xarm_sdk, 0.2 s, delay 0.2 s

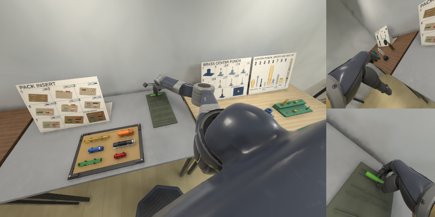R 671 -459 24, 0 0 -100, 90 -43 0, 10, tips 15 34 124, 24 59 125, 6 59 125, -10 40 61, -22 40 55. L 484 425 254, 33 18 -93, -82 -43 -37, 96, tips 15 12 123, 21 -106 124, 4 -106 125, -13 -107 122, -28 -104 102. Base. Head -40 48. Camera 95 -51 625, 51 -43 -74, -64 -77 0
right.set_servo_cartesian([670.8, -459.1, 23.6, 179.9, -0.2, 64.3])
right.set_gripper_position(88)
right.move_thumb(15.0, 34.2, 123.9)
right.move_index(24.1, 59.0, 125.3)
right.move_middle(6.3, 59.2, 125.3)
right.move_ring(-9.9, 40.3, 61.3)
right.move_little(-21.6, 39.7, 55.4)
left.set_servo_cartesian([484.1, 425.4, 254.4, -158.1, 0.2, -62.0])
left.set_gripper_position(850)
left.move_thumb(15.0, 12.0, 123.1)
left.move_index(21.1, -105.7, 124.2)
left.move_middle(4.0, -106.2, 125.3)
left.move_ring(-12.5, -106.9, 121.5)
left.move_little(-28.1, -104.4, 102.2)
base.move(0.0, 0.0, 0.0)
head.move(-40.0, 47.9)

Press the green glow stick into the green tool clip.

right.set_servo_cartesian([666.9, -448.9, 63.7, 180.0, -0.2, 64.3])
right.set_gripper_position(0)
right.move_thumb(16.8, 52.1, 118.0)
right.move_index(21.9, 49.7, 122.2)
right.move_middle(5.3, 49.2, 121.3)
right.move_ring(-9.9, 41.3, 59.3)
right.move_little(-21.6, 40.7, 53.4)
left.set_servo_cartesian([484.2, 425.4, 254.4, -158.1, 0.3, -62.0])
base.move(0.1, 0.0, 0.0)
